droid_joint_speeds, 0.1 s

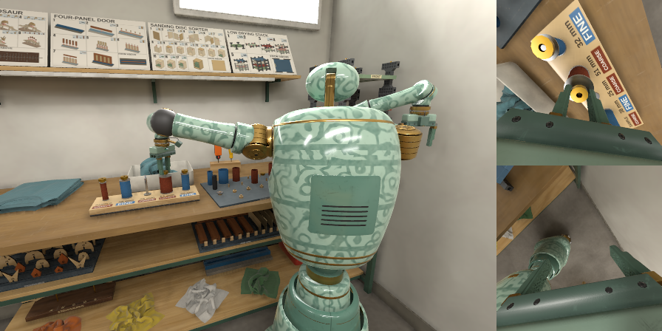R joints 111 -20 63 124 10 140 15, 318 -418 267, 0 0 -100, 0 -100 0, 110. L joints 56 110 -56 85 -105 98 -165, 298 678 136, -1 1 -100, -92 39 1, 30. Torso joints 249. Base. Camera -737 209 445, 96 7 -26, 7 -100 -1

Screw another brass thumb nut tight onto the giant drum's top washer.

[0.00, 0.00, 0.00, 0.00, 0.00, 0.00, 0.00, 0.00, 0.00, 0.00, -0.01, -0.01, 0.01, 0.01, -0.06, 0.82, 0.000, 0.000, 0.000, 0.00]
